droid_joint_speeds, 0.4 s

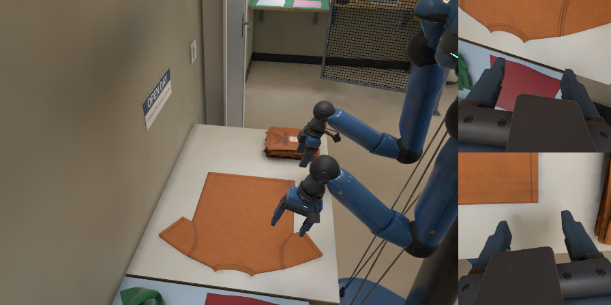R joints 6 -11 127 -3 -102 -18, 402 -260 138, 24 -7 -97, 18 -98 12, 70. L joints -7 -3 132 -2 -110 -85, 436 184 204, 32 0 -95, -95 0 -32, 77. Torso joints 745. Base. Camera 467 1012 1023, 14 -81 -57, -98 -17 0

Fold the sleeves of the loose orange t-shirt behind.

[0.06, 0.08, -0.18, 0.11, 0.01, -0.69, 0.32, -0.14, -0.09, -0.12, -0.02, 0.06, 0.15, 0.23, 0.000, 0.000, 0.000, 0.000]
